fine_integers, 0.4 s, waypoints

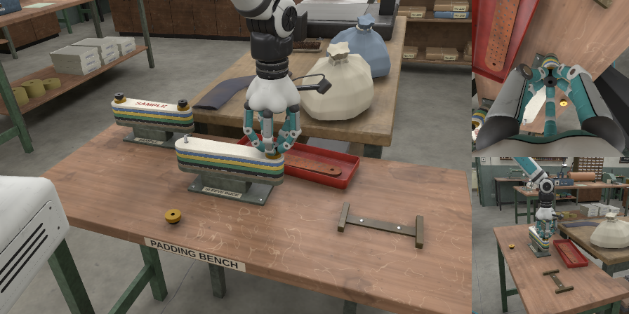R 547 -312 936, 0 0 -100, -74 68 0, 23, tips 0 -19 147, 17 -5 147, 12 16 147, -12 16 147, -18 -6 147. Base. Camera -136 -369 1333, 83 17 -53, 16 -99 -6
54698,-31209,93577,12660,-28749,-13,2328,0,-1884,14738,1748,-548,14721,1167,1608,14713,-1176,1644,14731,-1841,-591,14702,0,0,0

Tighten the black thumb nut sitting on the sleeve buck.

54668,-31206,93529,6479,-30726,-39,386,0,-241,13764,-191,32,13409,-105,-99,13429,117,-120,13447,282,67,13441,6,-2,0
